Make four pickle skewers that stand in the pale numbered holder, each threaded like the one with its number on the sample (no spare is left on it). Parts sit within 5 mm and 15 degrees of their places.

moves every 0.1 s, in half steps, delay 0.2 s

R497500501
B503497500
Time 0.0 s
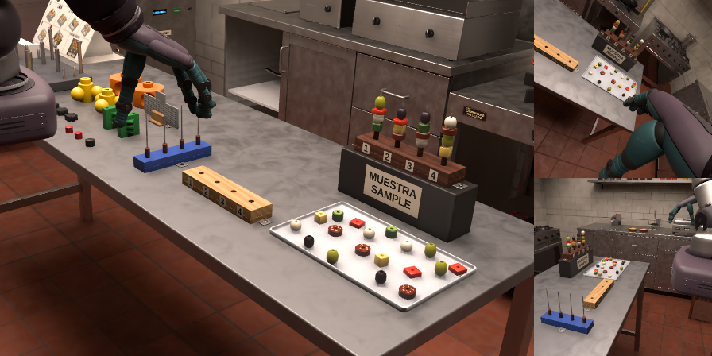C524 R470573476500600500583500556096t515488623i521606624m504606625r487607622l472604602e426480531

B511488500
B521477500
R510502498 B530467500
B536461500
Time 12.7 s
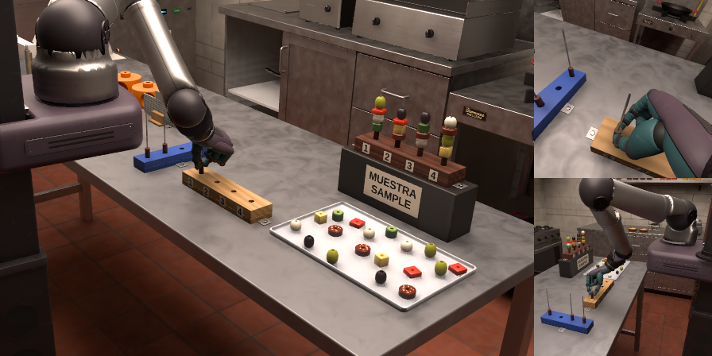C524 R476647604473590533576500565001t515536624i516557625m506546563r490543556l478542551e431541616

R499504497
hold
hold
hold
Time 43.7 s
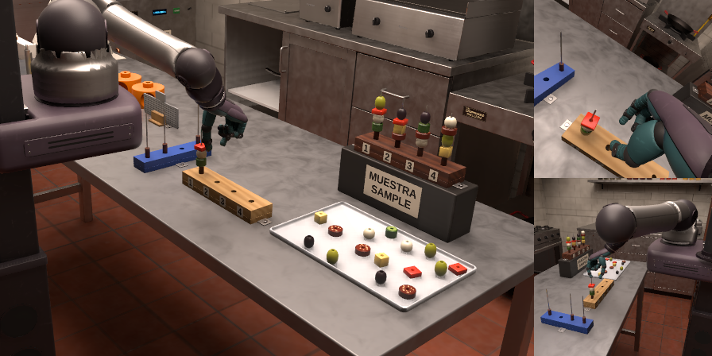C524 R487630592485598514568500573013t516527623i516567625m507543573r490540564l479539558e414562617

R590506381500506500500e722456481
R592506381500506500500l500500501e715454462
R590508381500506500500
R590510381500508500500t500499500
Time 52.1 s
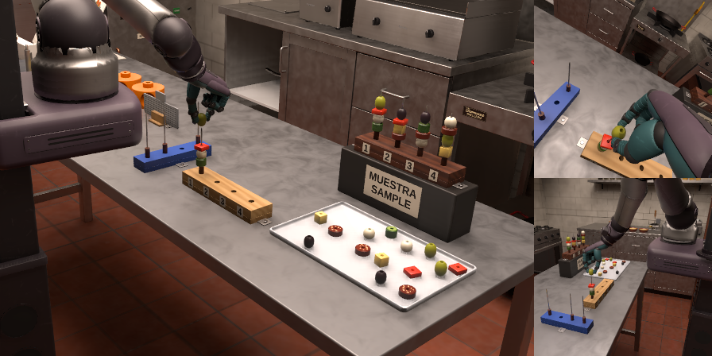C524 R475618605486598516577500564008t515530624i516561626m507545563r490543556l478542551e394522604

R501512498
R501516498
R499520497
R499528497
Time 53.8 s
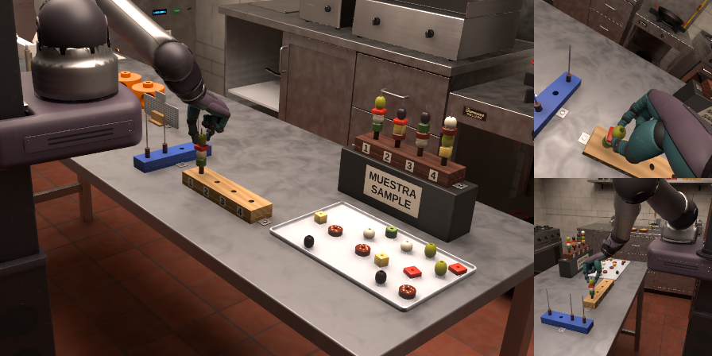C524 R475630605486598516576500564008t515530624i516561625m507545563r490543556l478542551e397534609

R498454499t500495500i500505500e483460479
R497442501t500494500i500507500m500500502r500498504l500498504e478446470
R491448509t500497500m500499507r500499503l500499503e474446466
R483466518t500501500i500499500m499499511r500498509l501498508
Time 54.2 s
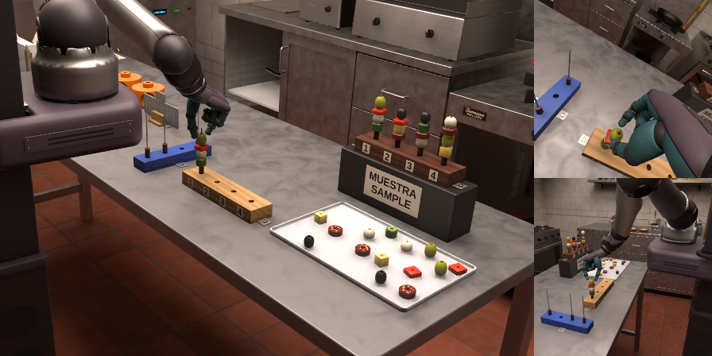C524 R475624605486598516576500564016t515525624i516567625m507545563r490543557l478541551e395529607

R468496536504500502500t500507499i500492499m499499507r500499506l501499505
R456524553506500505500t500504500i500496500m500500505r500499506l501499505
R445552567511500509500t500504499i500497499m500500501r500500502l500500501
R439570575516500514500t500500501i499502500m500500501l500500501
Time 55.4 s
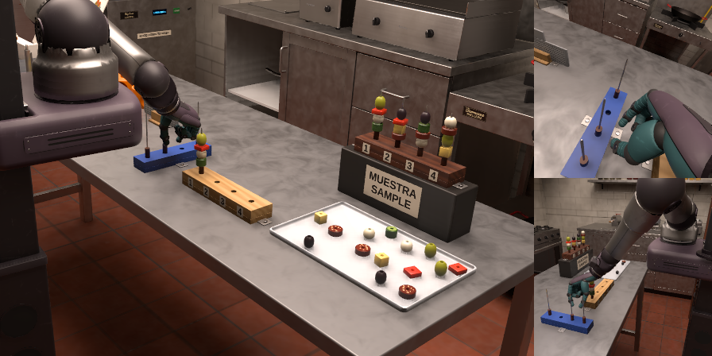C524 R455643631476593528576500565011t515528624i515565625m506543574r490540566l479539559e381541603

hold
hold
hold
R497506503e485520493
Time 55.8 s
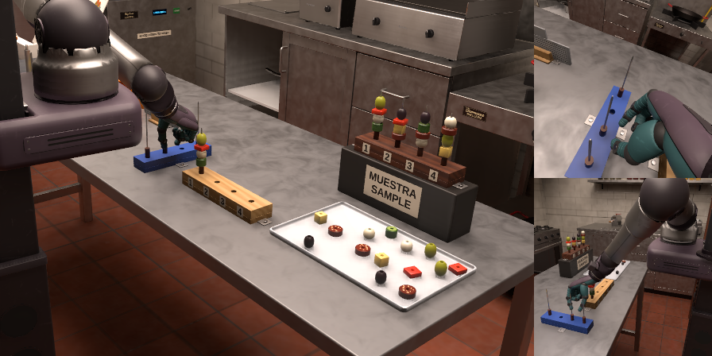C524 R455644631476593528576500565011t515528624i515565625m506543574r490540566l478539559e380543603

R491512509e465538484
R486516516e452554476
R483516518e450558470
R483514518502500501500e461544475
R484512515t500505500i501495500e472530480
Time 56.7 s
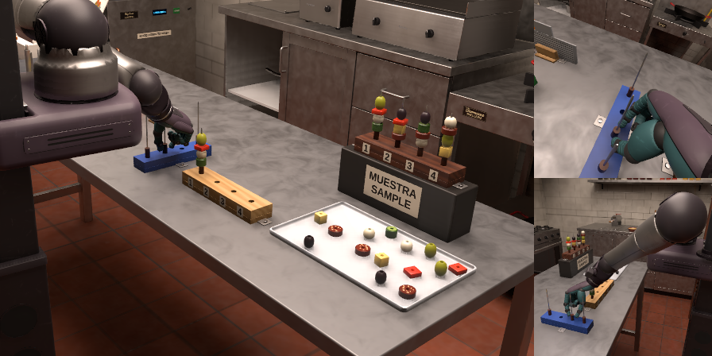C524 R451648636476593529576500565005t515532624i516561625m506543574r490540566l478539559e371553598

Rt500504500i501495500
Rt500502499i501496499
Rt500507498i501493497m500500497r500500497l501500498
R500498500t500508497i501492496
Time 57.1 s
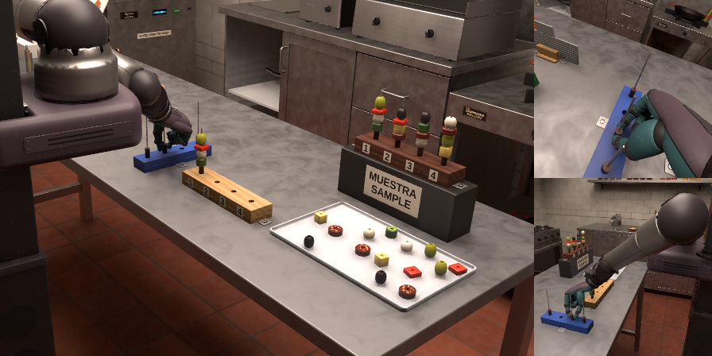C524 R451648636476593529576500565002t515534625i516558626m506543574r490540566l478539559e371553598

R501488498t501510497i501491497m500500497r500500497l501500497
R501476498m500500497r500500497
R501462498t501509498m500500497r500500497l500500498
R502448496m500500497r500500497l500500498
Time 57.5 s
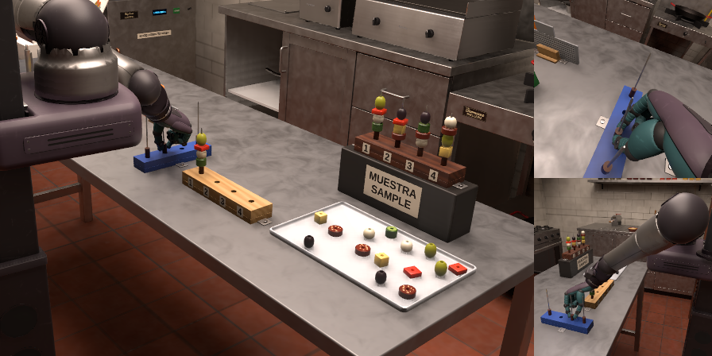C524 R451647636476593529576500565001t515535624i516557625m506544571r490540563l479539557e371552598

R508430488
R517412477m500500497r500500497l500501498
R527394464
R538382451m500500497r500501498l500501498
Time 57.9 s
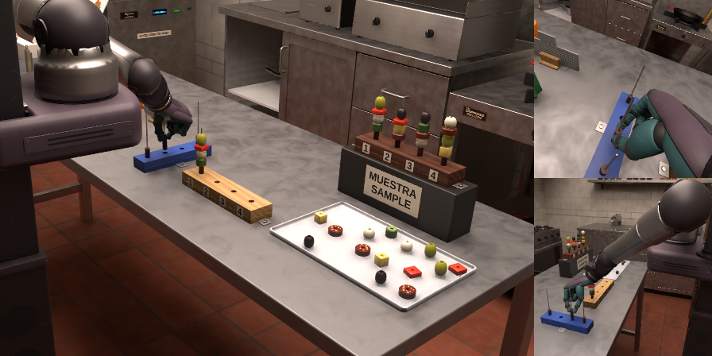C524 R451639636476593529576500565000t515535624i516557626m507544568r490540560l479539554e371543597

R547380440
R554382430m500501497r499501499l500501498
R562396418
R570412409
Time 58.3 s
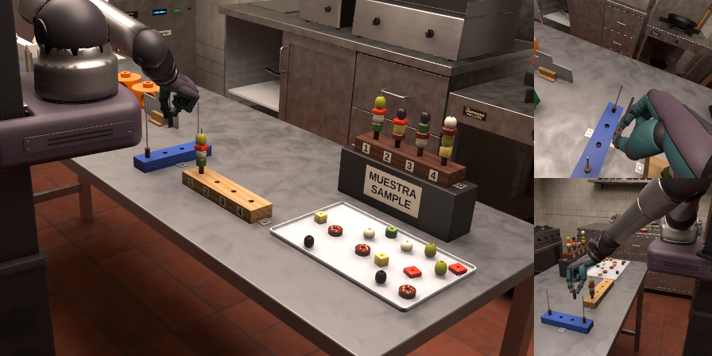C524 R457620628476593529576500565001t515535624i516557626m507544565r490541557l479541552e376527595

R575440403r500501499
R578472402e608492558
R575512404
R569546411
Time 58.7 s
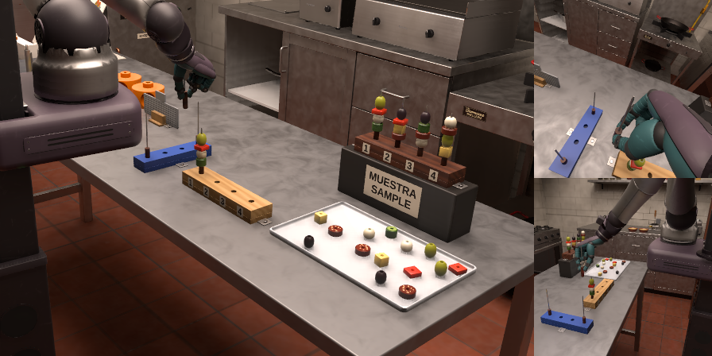C524 R468607614476593529576500564001t515535624i516557626m507545563r490542556l478541551e390518599

R562580423
R553606432e650608571
R543620445e633622556
R532622455e610622539
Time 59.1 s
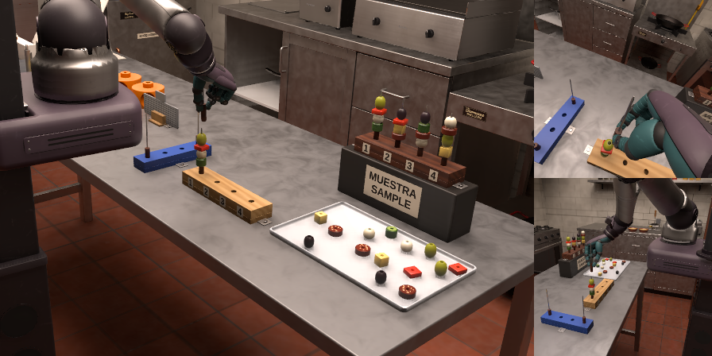C524 R479615601476593529576500565001t515535624i516557626m507545563r490542556l478541551e413529612

R522610466e584608523
R513594475
R507570484
R502548490
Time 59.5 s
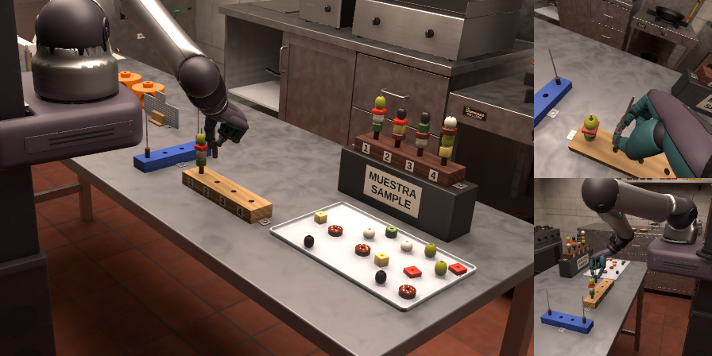C524 R484634595476593529576500565001t515535624i516557626m507545563r490542556l478541551e429547617

R501526494
hold
hold
hold
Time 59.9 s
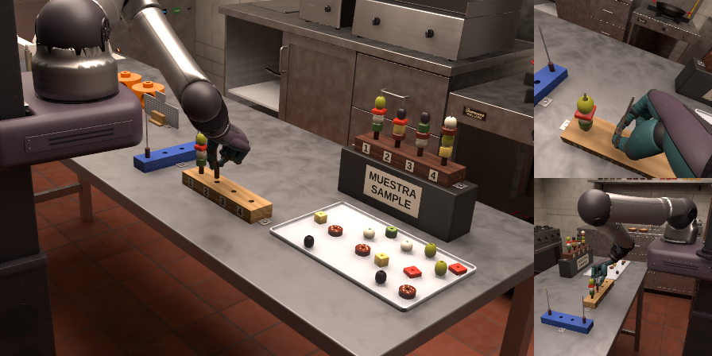C524 R485641593476593529576500565001t515535624i516557626m507545563r490542556l478541551e432552618

hold
R502502496501500503500
R503504497502500505500t502509497r500501499
R504508495502500505500
R502510496
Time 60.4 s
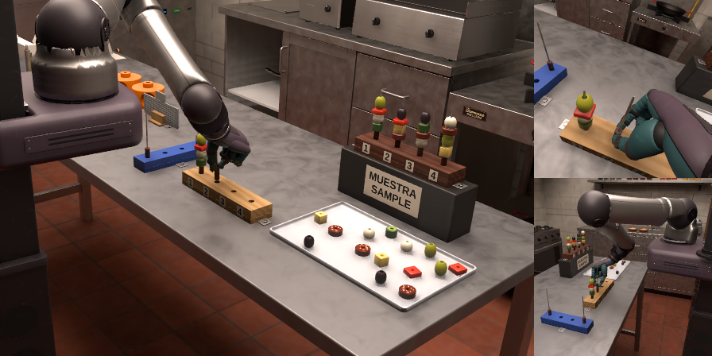C524 R485642593475592529576501565001t515535624i516557626m507545563r490542556l478541551e433553618

R499514497
R499516497
R499520497
R499522497
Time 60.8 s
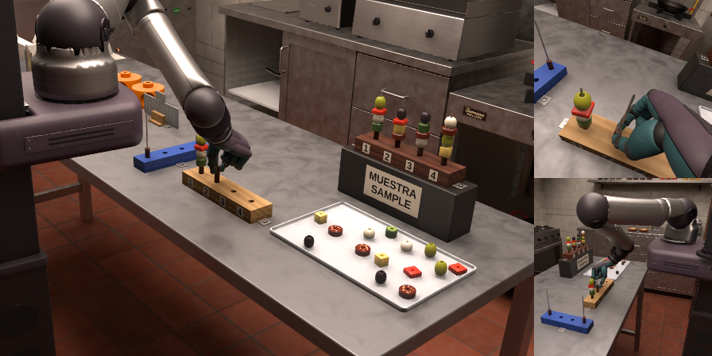C524 R485644593473592529576501565001t516535624i516557626m507545563r490543556l478541551e435554618

R499520497
R499516497
hold
hold
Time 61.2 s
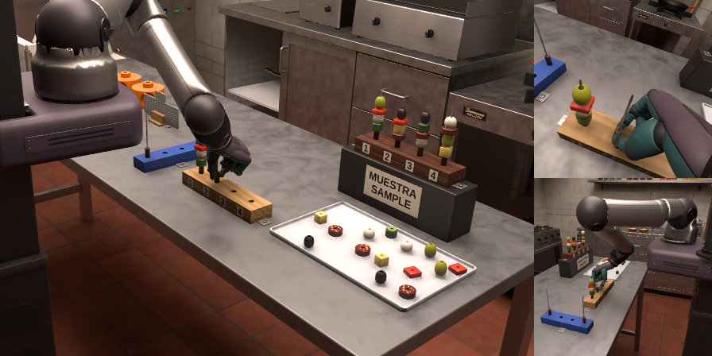C524 R485648593473592530576501565001t516535624i516557626m507545563r490543556l478541551e436556618

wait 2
Rt501506498i501493498
R502496496t500502499i500498499
R507492490t500499500i500501500
R515486481t500497500i500503500
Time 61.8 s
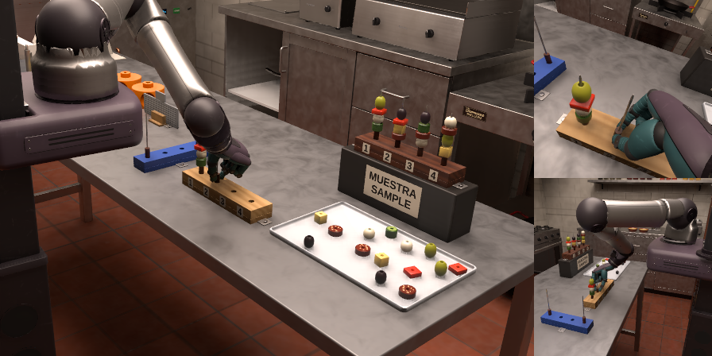C524 R485648593473592529576501565001t516535624i516557626m507545563r490543556l478541551e436557617

R533476462t500495500i499505500e543512493
R554468445t500497500m500500502r500499502l500499502e564520490
R580468431498500499500t500487500i499514500m500499507r500498506l500498505e592524481
R601472423497500497500t500490500m500499505r500499504e625502467
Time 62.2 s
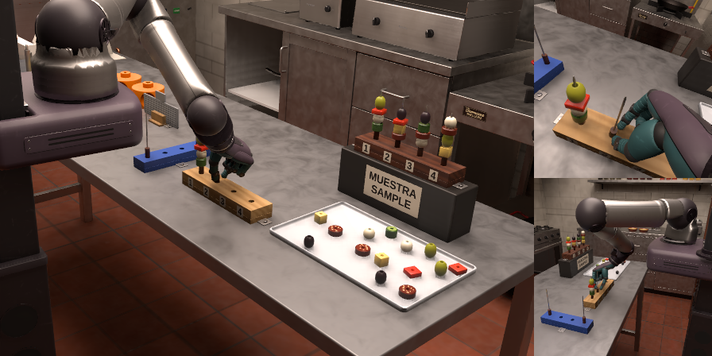C524 R489646590474592529576501565007t515531624i515561626m507545563r490543556l478541551e441558617

R614480418494500495500m500498505r500498504e628502460
R622486417491500491500m500498504r500499505l501500502
R622492417490500489500m500500505
R622496417488500488500l501500502e591528454
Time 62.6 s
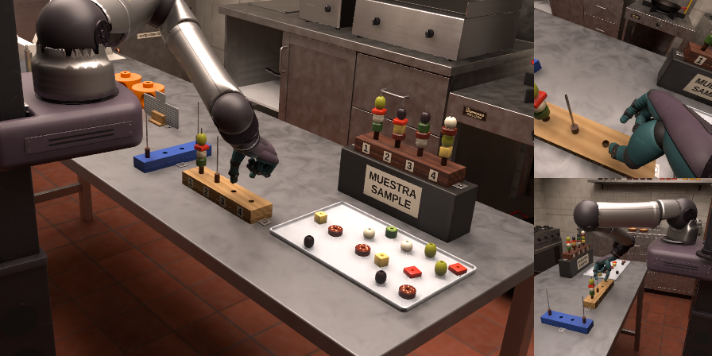C524 R505642578475593528576501565022t515521624i515573626m507543569r490540561l478539556e460559611

R623498418488500488500r500500502l500500502e587532450
R623502418486500487500e583536443
R620506421488500488500l500500502e579530442
R614510425490500489500e573528441
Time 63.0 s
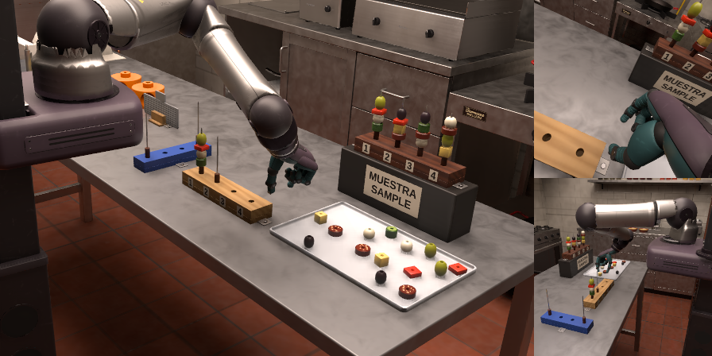C524 R524641565481596521576501565023t515520624i515574626m507543573r490540566l479539558e475564603

R596518434e567526440
R577524447e555524446
R550528463e538522460
R529524480499502497500e519518478
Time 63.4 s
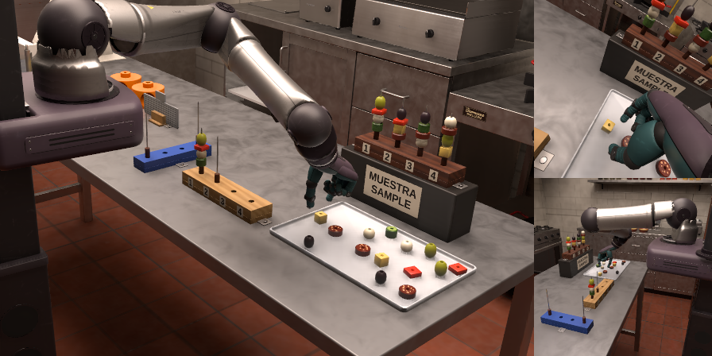C524 R542644554485598516576501565023t515520624i515574626m507543574r490540566l479539560e487568593

R511518490
hold
hold
hold
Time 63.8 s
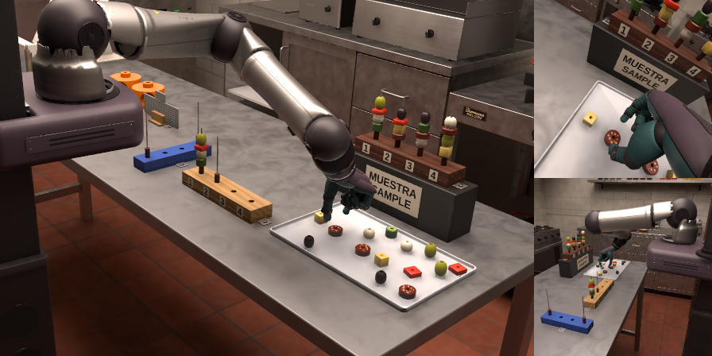C524 R547647550486598516576500564023t515520624i515574626m507543574r490540566l479539560e489571590

hold
hold
R498498499
hold
R497498501
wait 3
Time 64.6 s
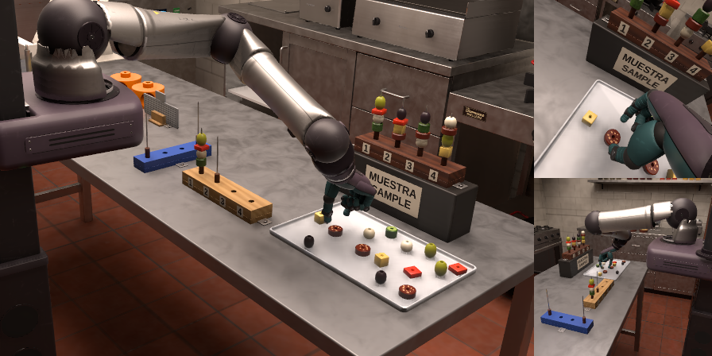C524 R547648550487598516577500564023t515520624i515574626m507543574r490540566l479539560e489571591

R499508497
R499518497
R499528497
R498532499
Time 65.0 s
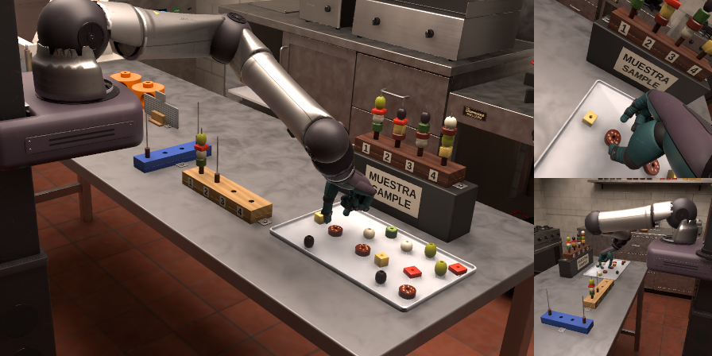C524 R547649551487598516577500564023t515520624i515574626m507543574r490540566l479539560e489571590

R498532499
R498528499t499504500i500494500
R498520499
R498514499t500504500i500494500
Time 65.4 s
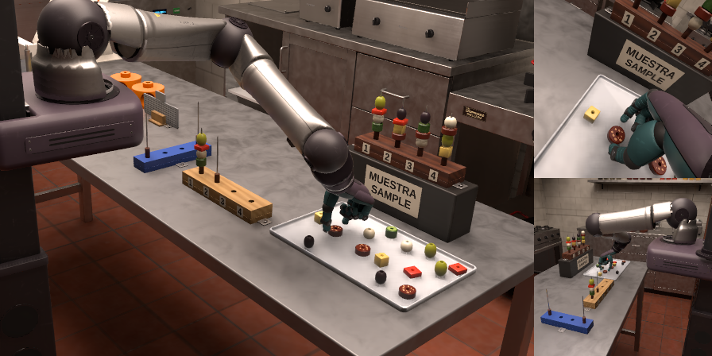C524 R547654551486598516577500564022t515521624i515573626m507543574r490540566l479539560e489573589

Rt500504500i500494499
Ri500494499
Rt500504500i500497500
Rt501502499i501496499r500501499
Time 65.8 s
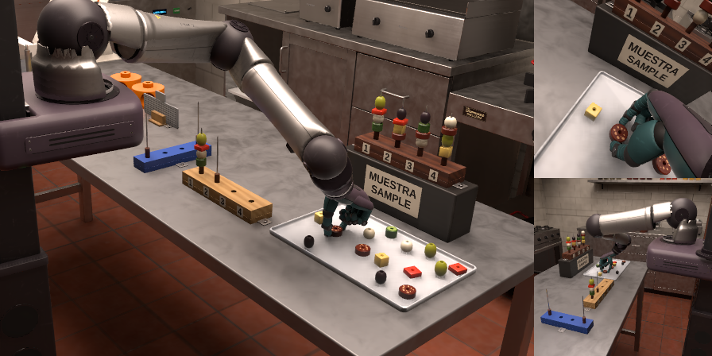C524 R547656551487598516577500564015t515525624i515566625m507543574r490540566l479539560e489574589

Rt501507498i502492498m500500498r500500497l500500498
R498498499m500500497l501500497
R498488499t500508498i501492498m500500497r500500497e497502503
R498474499t500508499m500500497r500500497l501501497
R492452503m500500497r500500497
R483432508m500500497r500500497l500500498
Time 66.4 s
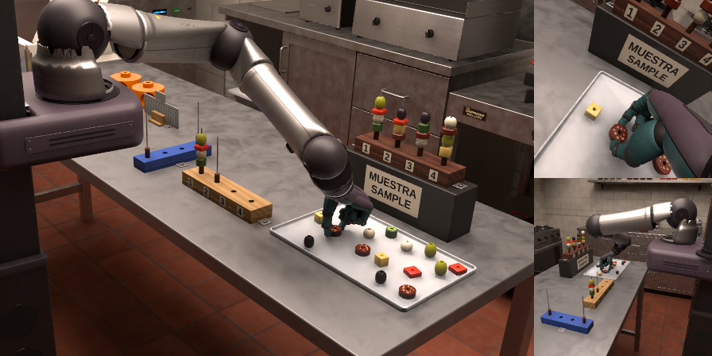C524 R547655551487598516577500564013t515526624i516565625m507543571r490540563l479539557e489574590

R461424524m500500497r500500497l500500498e466460541
R434424543
R412430559m500500497r500501498l500501498
R395432571e404450575
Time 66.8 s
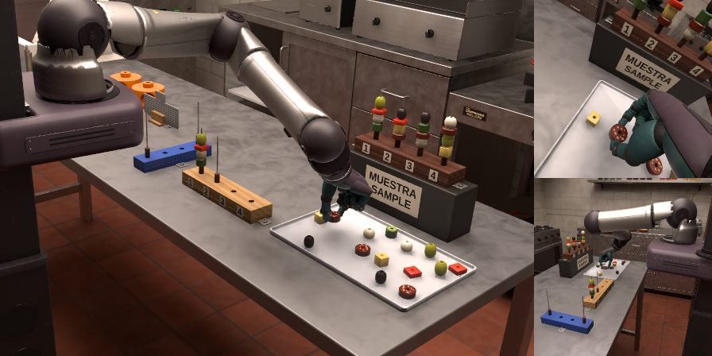C524 R544645553487598516577500564013t515526624i516565625m507544567r490540559l479540554e485568595

R386438575e388448576
R383442578m500501498r499501499l500501498e375450575
R381444577e365448564
R381446577e353444556
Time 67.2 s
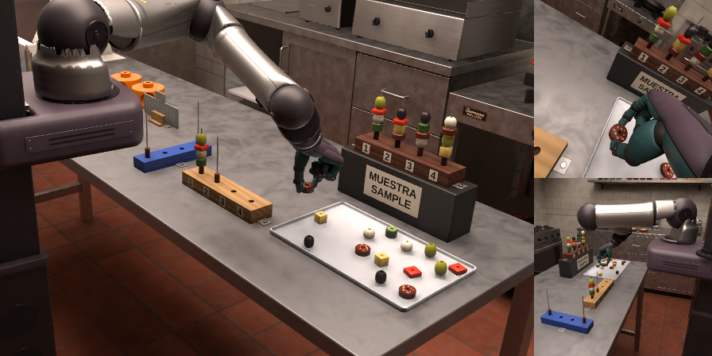C524 R528634564487598516577500564013t515526624i515565625m507544564r491541558l479541552e468559608

R379448577r500501499e340442546
R379450577e328436534
R382454576e320438519
R388458572e318440503
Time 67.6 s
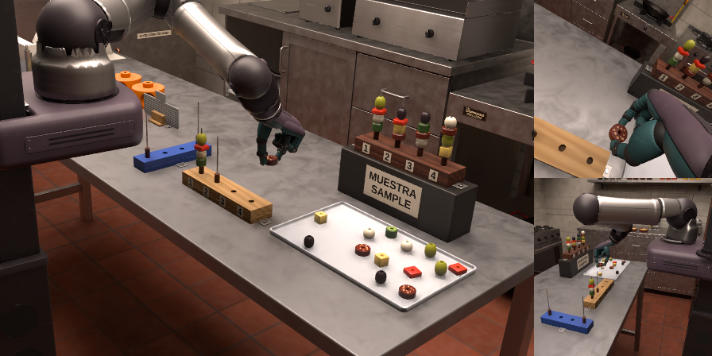C524 R509626577487598516577500564014t515526624i515565625m507545563r490542556l478542551e443550616

R401470562e333452490
R416482554
R439492538
R458498525
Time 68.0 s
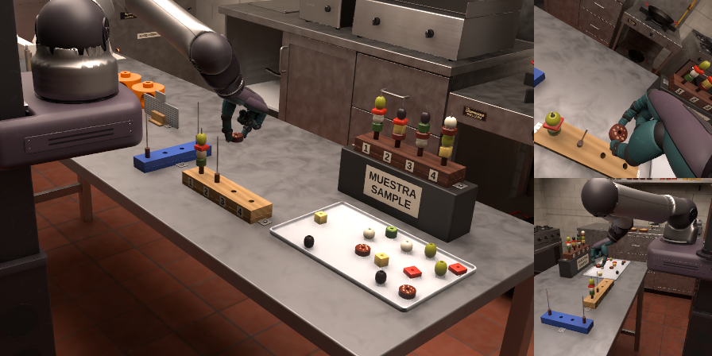C524 R492620589487598516577500564014t515526624i515565625m507545563r490542556l478542551e416542616

R476500513
hold
R496500500
hold
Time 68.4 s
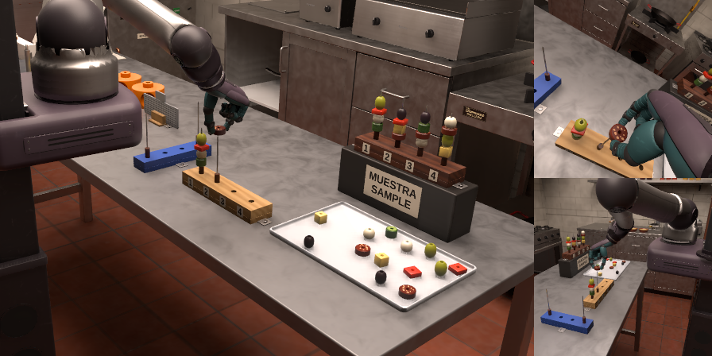C524 R485619594487598516577500564014t515526624i515565625m507545563r490542556l478542551e407540614

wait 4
R502500496
hold
hold
hold
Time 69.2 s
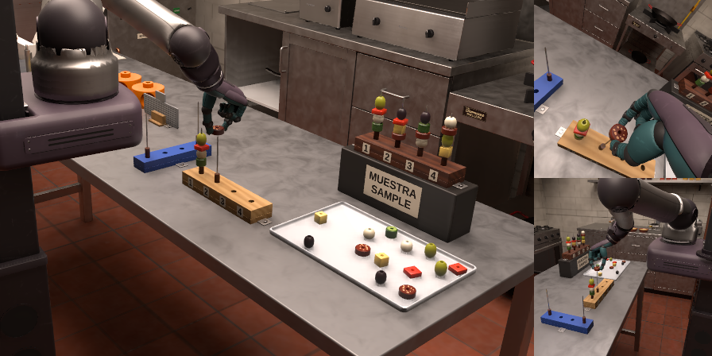C524 R485620594487598516577500564014t515526624i515565625m507545563r490542556l478542551e407540614

R501500498
R501504498
R501508498
R501512498
R499516497
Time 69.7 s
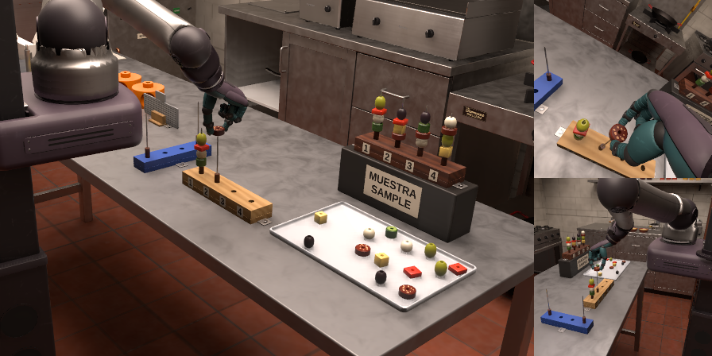C524 R485620594487598516577500564014t515526624i515565625m507545563r490542556l478542551e407540614

R500520496
R500530496
R499542497
R499556497
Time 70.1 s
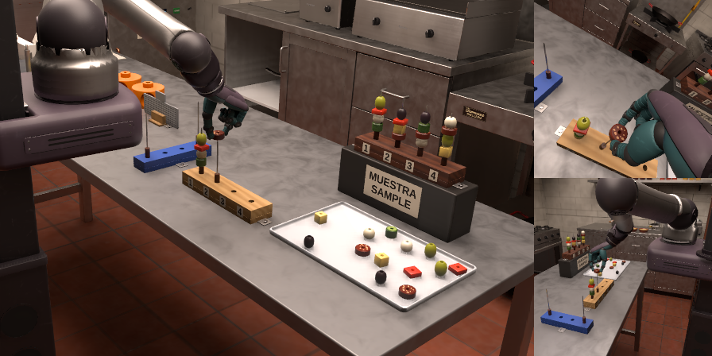C524 R485624594487598516577500564014t515526624i515565625m507545563r490542556l478542551e409543615

R499566497e512558508
R500570496e512562508
R500568496e510556507
R499560497
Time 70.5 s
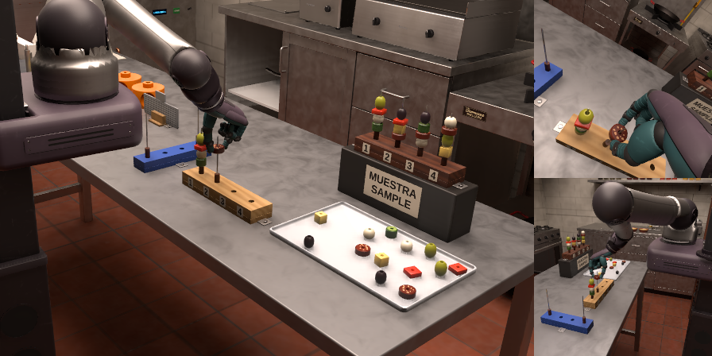C524 R485633594486598516577500564014t515526624i515565625m507545563r490542556l478542551e411551616

R499550497
R499536497
R499524497
hold
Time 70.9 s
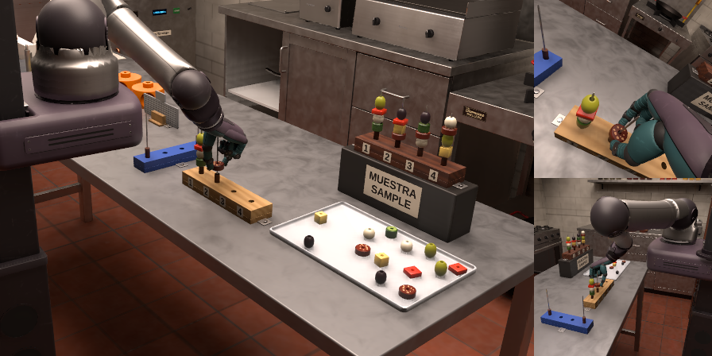C524 R485642594487598516577500564014t515526624i515565625m507545563r490542556l478542551e412557617

hold
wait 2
Rt500504499i500496499
R502496496t499500500i500499500
R507492490t500498500i500502500
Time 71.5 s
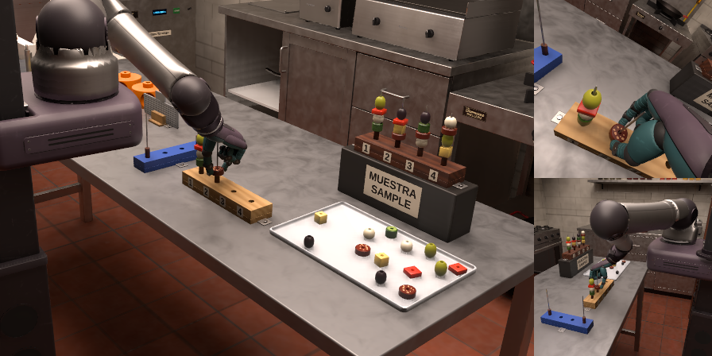C524 R485644594487598516577500564014t515526624i515565625m507545563r490542556l478542551e413558617

R516486479t500496500i500504500
R535476463t500495500i500507500m500499503r500499502l500499501
R555470448t500501500i500502500m500499506r500497503l501497503
R584472437500502500500m500498507r500499506l500499504e612530505
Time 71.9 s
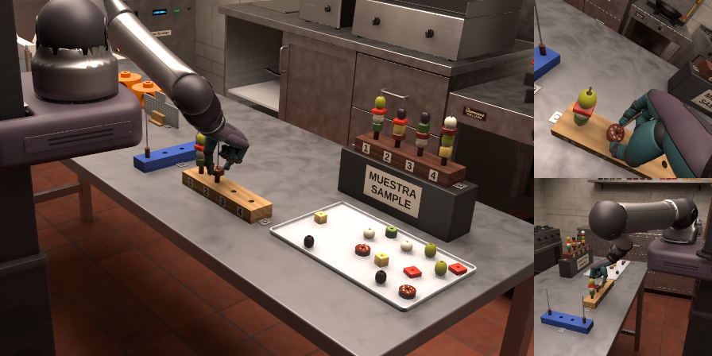C524 R487642592487598516577500564020t515522624i515569625m507544563r490542557l478542551e416559617

R606480432500504500500m499500506r500500504l500499503e636538496
R622490430500508500500m499500505r500500503l500500505e647538486
R631498430500510500500m500501503r500500502e650536474
R634506429500512500500m500500502r500500502l501500504e646532465
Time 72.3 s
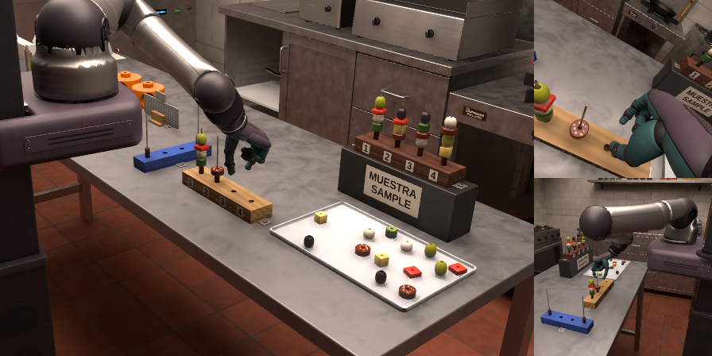C524 R502638582487598516578500563017t515524624i515569625m506543571r490540562l478539556e436564617

R635510430500514500500m500501502r500500502e639528456
R633514431501514498500r500500502e629528449
R625518434501512498500r500500502e615528447
R605526443
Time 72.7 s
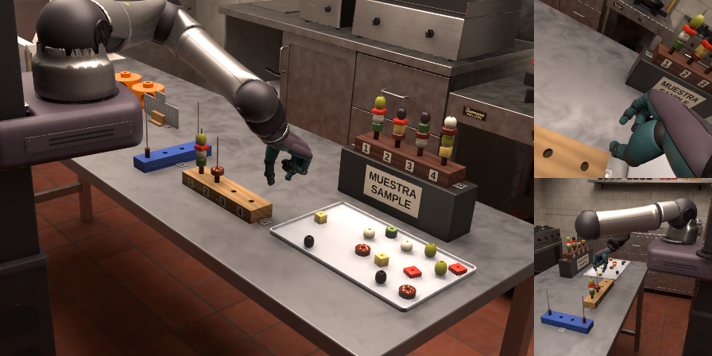C524 R524640571488598517582500557017t515524624i515569625m506544574r490540565l479539559e459568611

R584532455
R555532470
R530528483500502500500
R513520491
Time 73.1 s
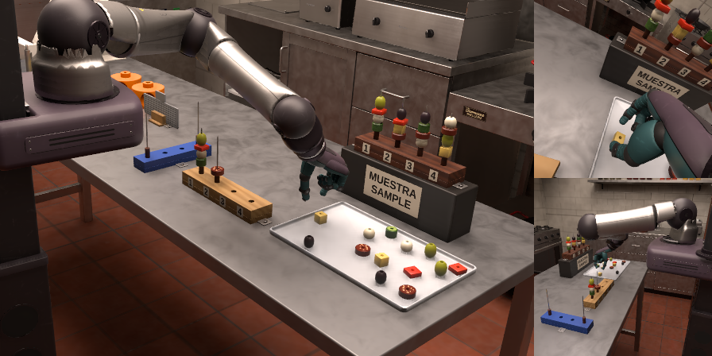C524 R539644564488598518584500555017t515524624i515569625m506544574r490540566l479539560e473572603

R504510495
hold
hold
hold
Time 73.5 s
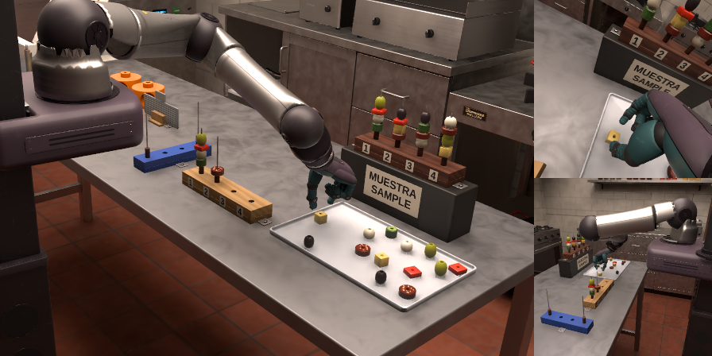C524 R541647563488598518584500554017t515524624i515569625m506544574r490540566l479539560e474574602

R498508499
R498518499
R499528497501502498500e497520497
R499534497
R499534497
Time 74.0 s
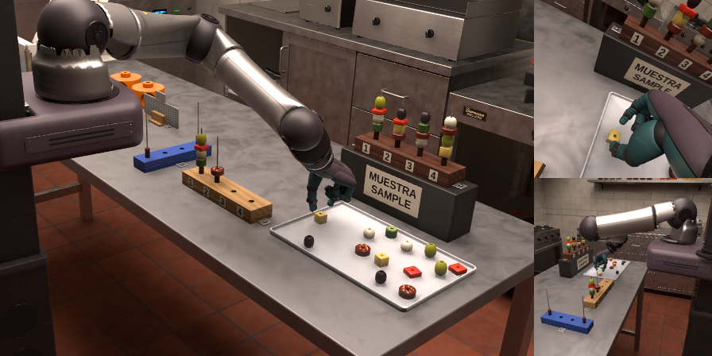C524 R541649563489598518584500554017t515524624i515569625m506544574r490540566l479539560e474575602

R499528497t500505500i500496500
R499520497
R499514497t500505500i500496500
Rt500504500i500496500
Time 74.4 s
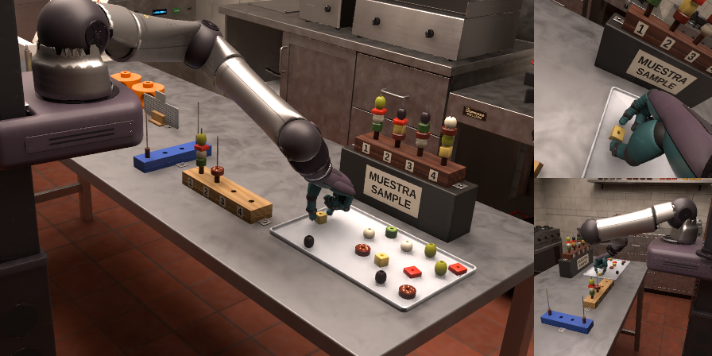C524 R541654563489598518584500553012t515528624i515567625m506544574r490540566l479539560e474577601

Rt500504500i500496500
Rt500504500i500495500
Rt500501499i500498499
Rt500505498i501494498m500500498r500500499l500500499
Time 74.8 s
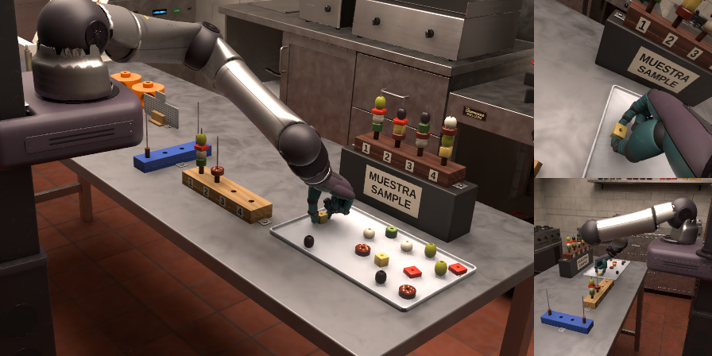C524 R541655563489598518585499553007t515531625i515563626m506544574r490540566l479539560e474578601

R498498499t500508497i501492497m500500497r500500497l500500497
R498488499i501493498
R498472499m500500497r500500497l501500497
R493450501m500500497r500500497l501501498e492476512
R483430508m500500497l501501498e482466520
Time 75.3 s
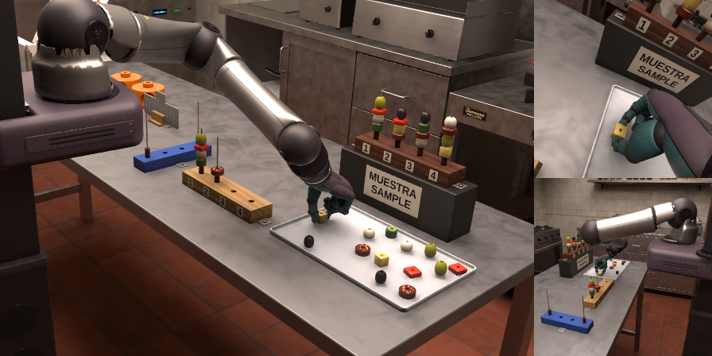C524 R541655563489598518585500553006t515532624i516562625m506544572r490540563l479539557e474577601

R458420520500496500500t501507498m500500497r500500497l500500498e461460533
R433418535500492500500e438456544
R407422550499488502500m500500497r500501497l500500498e415454551
R392426558499484502500e402452550
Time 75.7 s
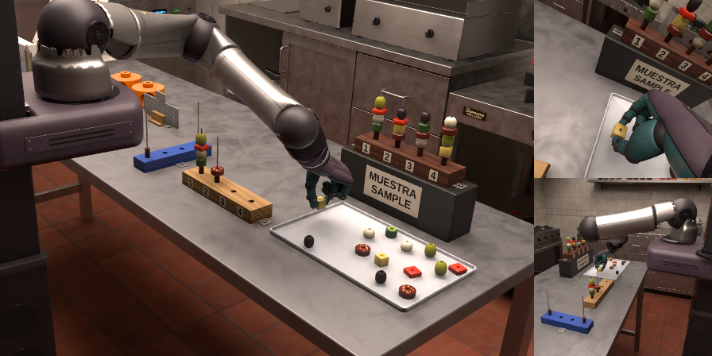C524 R537644565489598518584499554006t515532624i516562625m506544568r490540560l479540554e469571606

R381430562499480502500m500500497l500501498e388458548
R378434565502478501500m500500497r499501498e379458544
R376436564502476501500e373454537
R376438564502478501500e364452528
